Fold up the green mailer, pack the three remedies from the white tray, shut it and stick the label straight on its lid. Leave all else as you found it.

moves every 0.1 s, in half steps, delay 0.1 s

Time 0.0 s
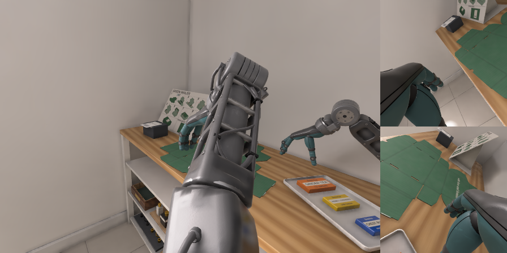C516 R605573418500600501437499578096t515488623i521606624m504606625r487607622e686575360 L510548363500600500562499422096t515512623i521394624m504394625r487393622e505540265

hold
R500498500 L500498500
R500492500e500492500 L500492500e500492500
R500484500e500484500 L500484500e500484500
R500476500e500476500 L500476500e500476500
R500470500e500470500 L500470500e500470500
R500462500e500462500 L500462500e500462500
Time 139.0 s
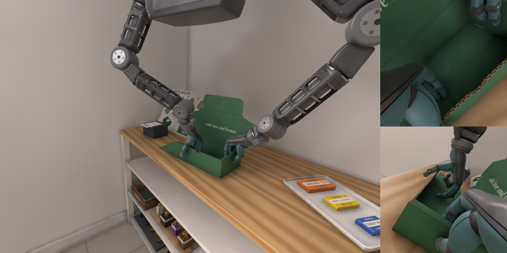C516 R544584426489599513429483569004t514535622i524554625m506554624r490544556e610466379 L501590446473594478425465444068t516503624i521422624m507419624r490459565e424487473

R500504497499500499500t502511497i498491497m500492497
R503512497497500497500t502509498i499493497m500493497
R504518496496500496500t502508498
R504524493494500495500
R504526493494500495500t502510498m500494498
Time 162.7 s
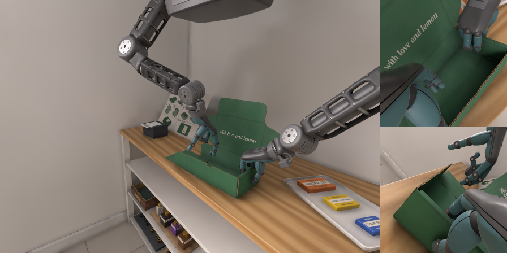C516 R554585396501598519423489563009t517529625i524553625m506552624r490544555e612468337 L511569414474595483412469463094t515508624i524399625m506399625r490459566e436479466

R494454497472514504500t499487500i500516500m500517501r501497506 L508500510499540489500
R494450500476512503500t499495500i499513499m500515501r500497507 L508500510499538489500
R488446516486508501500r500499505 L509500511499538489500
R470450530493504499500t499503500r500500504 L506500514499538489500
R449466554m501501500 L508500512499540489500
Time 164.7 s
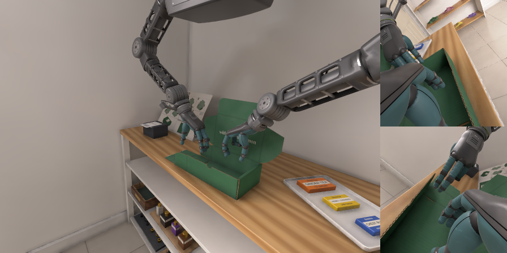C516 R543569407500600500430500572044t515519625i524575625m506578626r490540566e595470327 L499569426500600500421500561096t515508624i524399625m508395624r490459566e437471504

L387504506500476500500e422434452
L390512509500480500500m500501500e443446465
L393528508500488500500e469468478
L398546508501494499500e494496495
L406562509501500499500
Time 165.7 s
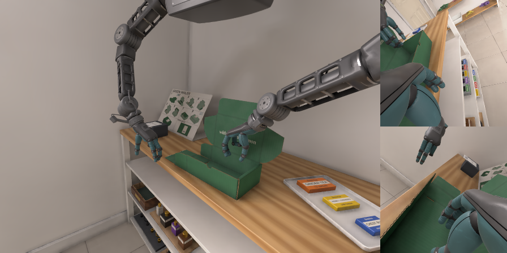C516 R543569407500600500430500572042t515519625i524575625m506576626r490540566e595470326 L454583430500600500412500547094t515508624i524399625m506399625r490459566e423462494

hold
hold
R497536503
R493570505
R489592509
R492588509500498500500
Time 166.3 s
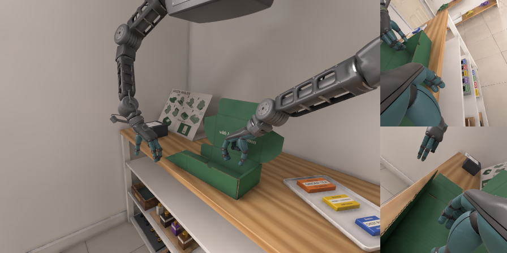C516 R542576407500600500430500572042t515519625i524575625m506576626r490540566e594473329 L454583430500600500412500547094t515508624i524399625m506399625r490459566e423462494

R495572506
R497550503
R497530500
R500520500
R501516501
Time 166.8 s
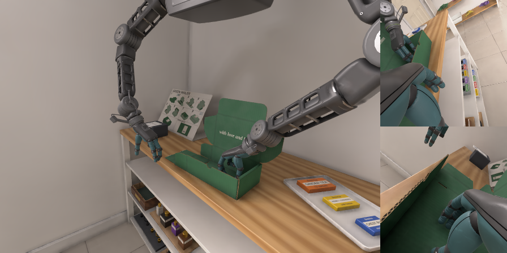C516 R541592408500600500430500571042t515519625i524575625m506576626r490540566e592481339 L454583430500600500412500547094t515508624i524399625m506399625r490459566e423462494

R500514500
R500514497
hold
R501514496m501500500
Rt500506499i499498500m500498500r500500499
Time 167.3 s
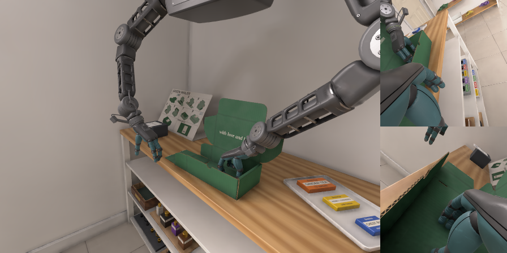C516 R541593409501600499430501571043t515517624i524575625m506574625r490540566e592481340 L454583430500600500412500547094t515508624i524399625m506399625r490459566e423462494

Rt500508499i499497500m500497500r500500497
Lt505497501i500497500m500499500
Rr500500497 Lt531478501i501486495m500492500r500501507
Rr500500497 Lt554449488i502475487m499476496r499492534
Lt551425468i502469479m499461486r495451553
Rr500500497 Lt517417454i502469475m498465483r493406530
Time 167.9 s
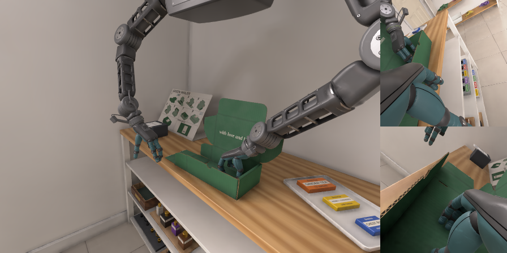C516 R541593409500600500430500571042t515517624i524575625m506572625r490540562e592481340 L454584430500600500412500547084t549486625i524387621m506388625r489461579e423462494

Lt486436460i501481483m499478487r494407494
Lm499488489
Ri500496500r500501498 Lt485488495m500494493
Lt493497500i501497496m500496495r500496495
Rt500507500i500497500r500501499 L510516504503506506500t497499500m500497496
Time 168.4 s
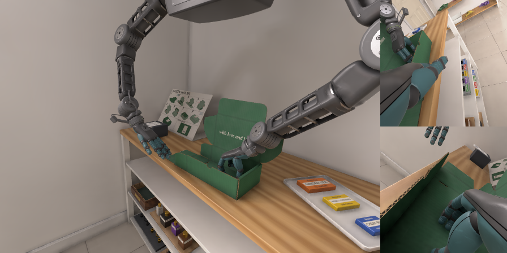C516 R541593409500600500430500571042t515517624i524575625m506572625r490541558e592481340 L454583430500600500412500547028t558397574i526359600m504350606r483357599e423462494

Rt500506500i500498500m500501500r500501501 L529544507509514514500i501497496m500497496r500499499
Rt500505500m500502500r500500502 L542552516508516515500
Rt500504500i500499500r500500503 L538534529505512510500i500497496
Rt500503500m500502500r500499503 L529514545503508506500
Rr500499503 L526502545502508504500
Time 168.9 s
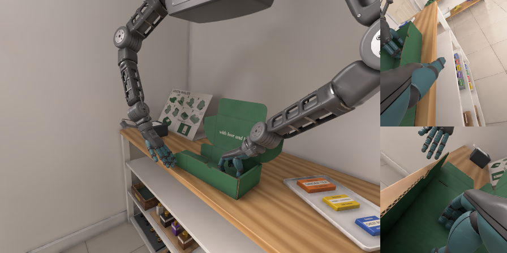C516 R541593409500600499430500571042t515517624i524575625m506573625r490542560e592481340 L461591433492600505416491554027t555396574i527358600m504349606r483355597e424465489

L529498542501510501500
Rt500504500 L535496539501514499500
Rt500505500m500499500 L539496538501514499500r498500500
Ri499498500 L544494534500514500500
Rr500500499 L543494530499514501500r496499499
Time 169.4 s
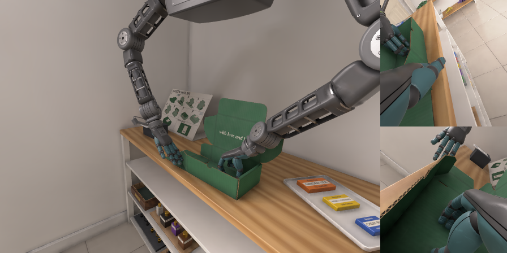C516 R541593409500600499430501571043t515517624i524575625m506574625r490541562e592481340 L468591443492599507422489562027t555396574i526358599m504349606r485356598e427465497

L545494527500514500500
Ri500498500 L545494522500514500500
L546494520500514500500r497499498
Rt500504500m500501500 L548494519499514501500
L549496512499516501500r499499498
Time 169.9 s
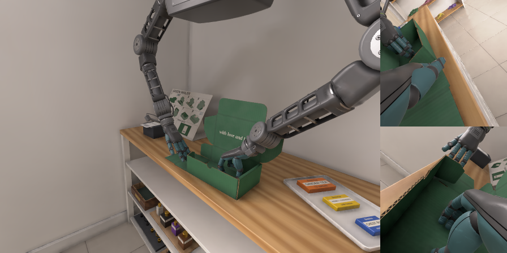C516 R541593409500600499430501571042t515517624i524575625m506573625r490541562e592481340 L480590449493599508431489572027t555396574i526358599m504349606r482355598e441468512

Ri500499500r500500501 L550498504500518500500
L549500496500518500500r502500500
L549502490499518501500m499496495r502500501
Ri500498500 L550506486499518501500m499496494
Rm500499500 L547508483500518500500m499496493
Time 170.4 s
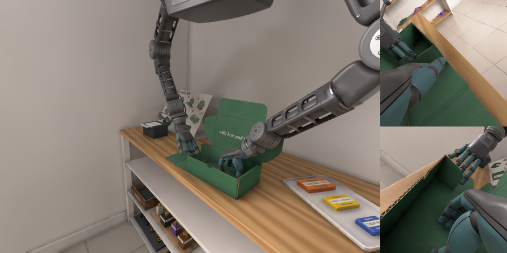C516 R541593409500600499430501571043t515517624i524575625m506574625r490541562e592481340 L492590450494599509443489581027t555396574i526358599m505350606r482354596e458472521

Rt500505499r500500499 L541510478500518500500m499496493r500501501e584518506
L534512474500516500500m499496493e575518497
Rt500505500 L528514469500512500500i500498497m500497495
L511510470i501498496m501499499
Rt500506500 L505504483i501497496
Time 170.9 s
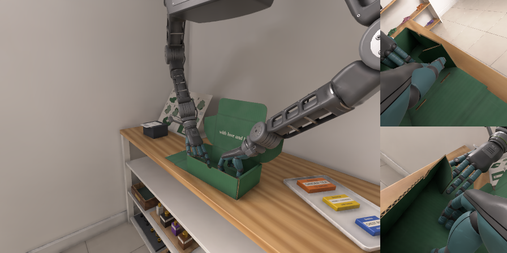C516 R541593409500600500430500571042t515517624i524575625m506573625r490541562e592481340 L502593444496599509455490589028t555396574i526359600m504348604r482355598e476477522

Li501497495
Rt500505500 Li501496494m500499498
Li501496493
Rt500504500m500501500 Li501496493
Li501497493m500499499
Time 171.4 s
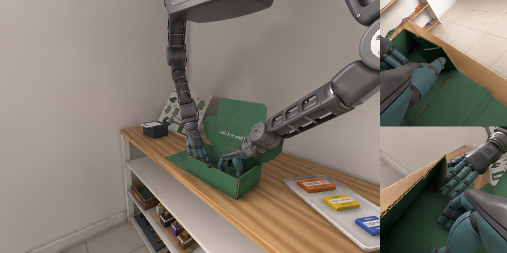C516 R541593409500600499430501571042t515517624i524575625m506573625r490541561e592481340 L503593442495599509455490589027t555396574i526359600m505349605r482355598e477478521

Ri499499500r500500501 Li501497493m500499499
hold
Li501499496m500499498
Rt500505500i500498500 Li501498497
Rm500499500r500500499 L497500500m500498497
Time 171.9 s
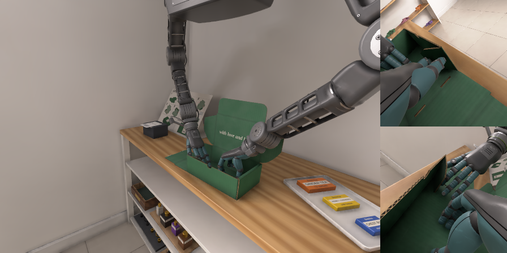C516 R541593409500600499430501571042t515517624i524575625m506574625r490541562e592481340 L503593442495599509455490589029t555396574i527356593m505349605r482355598e477478521

Li501499499
Li501499500
Li501500501
Rt500504500 Li501500502
Rm500501501r500500501
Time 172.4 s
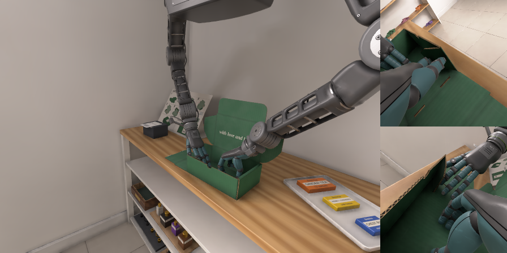C516 R541593409500600499430501571042t515517624i524575625m506573625r490541561e592481340 L502593442495599509455490589030t555396574i527355592m505347602r482355598e477478521

Rt500503500i500499500 L496500504i500501502
Rm500501500 L476500524500492500500
Rr500500501 L453498544500480500500i500501502
Rt500502500 L427498548500472500500
Rt500503500 L421498534500470500500i500501502
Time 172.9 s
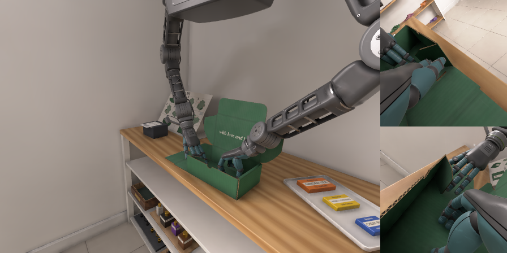C516 R541593409500600499430501571042t515517624i524575625m506574625r490541563e592481340 L496593447494599509448490585030t555396574i527356595m505347602r482355598e469476521

Rt500504500i499498500 L416500519500470500500
Rt500505500 L417498517500472500500
Rr500500499 L429490549
Rm500499500 L454484587501496499500
L495484614501504499500
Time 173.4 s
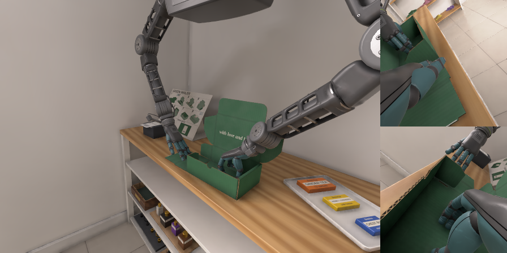C516 R541593409500600499430501571042t515517624i523575625m506574625r490541563e592481340 L477591456492599507432490572030t555396574i527357597m505347602r482355598e440468513

Ri500498500 L521488605500506500500
L555496600500506500500
Rt500504500m500501500 L567500593500506500500
Ri500499500 L578502592501506501500
Rt500503500r500500501 L580502585501506501500
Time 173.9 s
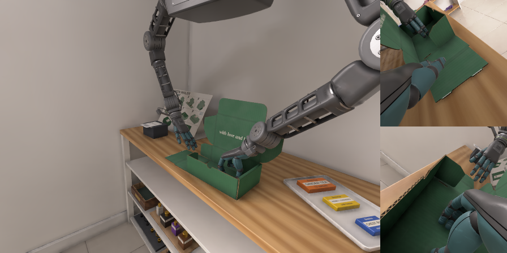C516 R541593409500600499430501571042t515517624i524575625m506573625r490541562e592481340 L487590481494600508435490576029t555396574i527357597m505347602r482355598e448460527

L583504561500506500500
L579506528500506500500
Rt500504500 L572508486500506500500
L562510459500506500500
L527508446
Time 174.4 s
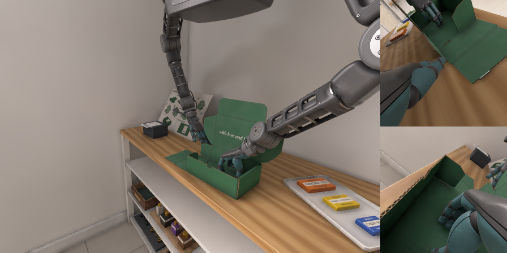C516 R541593409500600499430501571042t515517624i524575625m506574625r490541563e592481340 L506591489494599508439490579029t555396574i527357597m505347602r482355598e468460536

Rr500500499 L495504455500502500500
L465500461
L461498462
L463496461e481506491
L467494456e487506494
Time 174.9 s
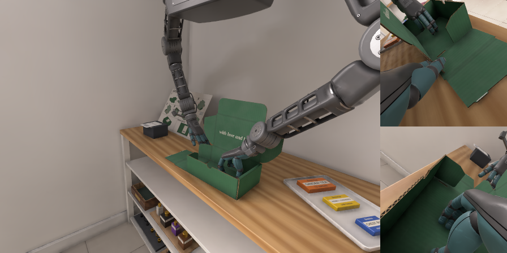C516 R541593409500600499430501571042t515517624i524575625m506574625r490541562e592481340 L503592478494599508440490580029t555396574i526357597m505347602r482355598e470463534

L471492452e487508491
L471492452e484508488
L476490452500500500500i503499499e485510487
L482492451500498500500
L489496447
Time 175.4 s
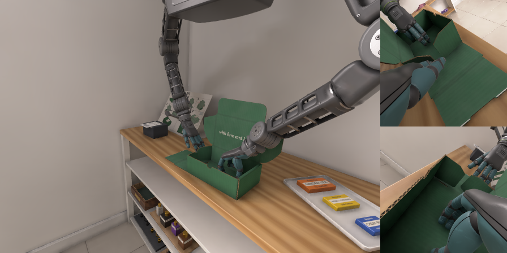C516 R541593409500600499430501571042t515517624i524575625m506574625r490541562e592481340 L497590467494599508440490579029t555396574i527356597m503348603r482355598e466465531

L499500448500498500500i499500500
L511504446500496500500
L516508450500496500500m501498498
L526510456500496500500
L532512464500496500500i503501501
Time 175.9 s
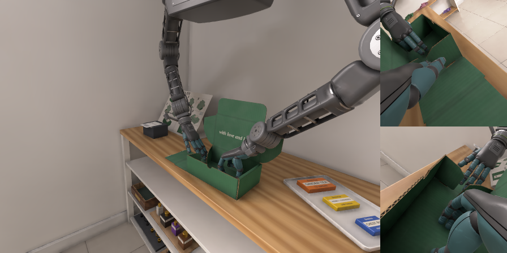C516 R541593409500600499430501571042t515517624i524575625m506574625r490541562e592481340 L498590454494599508437490577030t555396574i523356596m505346601r482356599e467471526

L541514478i504501501m500501501r500499498
L542512492
L530508500r499498498
Li499500500r499499499
L499500501500498500500i499500500r499499499
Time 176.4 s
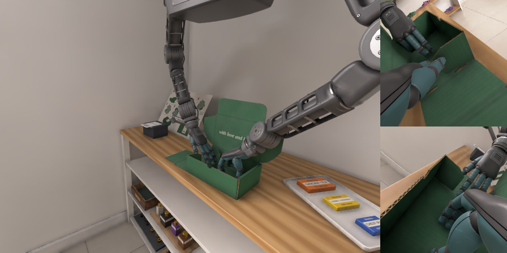C516 R541593409500600499430501571042t515517624i524575625m506574625r490541562e592481340 L506593450493599508436490576029t556396574i527357597m505347602r483355597e474475523

L499500501
hold
Lr499500500
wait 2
L470502513500502500500
L442502529500504500500r498501501
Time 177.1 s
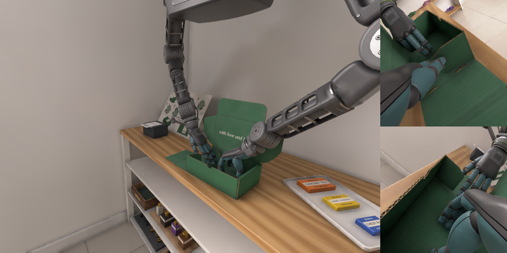C516 R541593409500600499430501571042t515517624i524575625m506574625r490541562e592481340 L506593450494599508435490576029t556396574i527357597m505347602r483355597e474476523

L435500554501506501500e457470521
L457496566500506500500
L458494559497502497500r501500500
L441492539493498496500
L434494513491494495500
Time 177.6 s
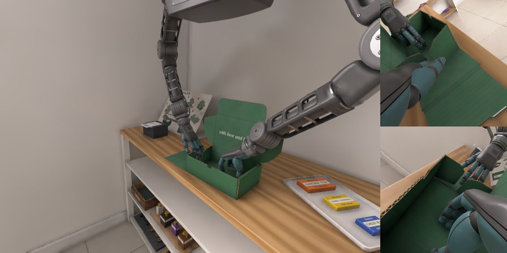C516 R541593409500600499430501571042t515517624i524575625m506574625r490541562e592481340 L495593462495600507438491578029t555396574i526357597m505347602r481355598e463469526

L446496500493494493500
L450496490494494495500
L454496491497494494500
L457496494497494494500
L469498496
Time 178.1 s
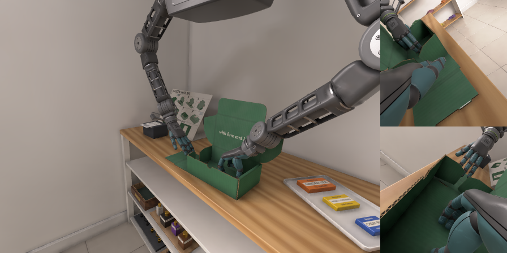C516 R541593409500600499430501571042t515517624i524575625m506574625r490541562e592481340 L481591462499600501434498575029t555396574i526357597m505347602r482355598e437465514

hold
L503500503500498500500
hold
hold
Lt503502501i499501502m500501501
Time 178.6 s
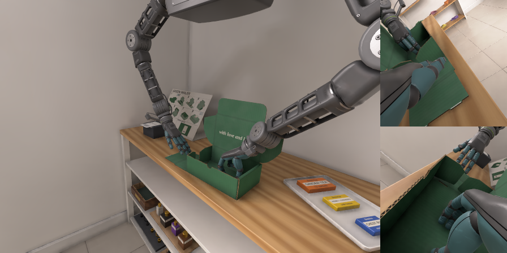C516 R541593409500600499430501571042t515517624i524575625m506574625r490541562e592481340 L477591461500600500433500574029t555396574i526357597m505347602r482355598e432463508

Lt518519511i496509510m499521516r500509508
Lt521547530i492523520m499569522r502547523
Lt500574543i491531522m501599490r506590504
Lt457589539i493522514m502579458r507587464
Lt446570521i497516508m505537453r505551450
